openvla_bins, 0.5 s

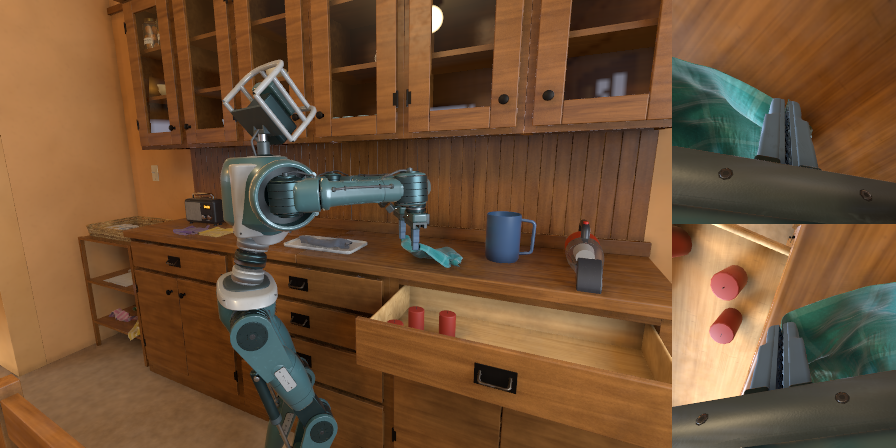R 271 76 1257, 3 98 20, -7 -20 98, 2. L 259 45 1433, 3 98 20, -7 -20 98, 2. Base. Camera 599, -3 -98 -20

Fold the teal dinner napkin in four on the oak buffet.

110 106 116 128 118 126 8 104 106 116 127 119 127 7 128 128 128
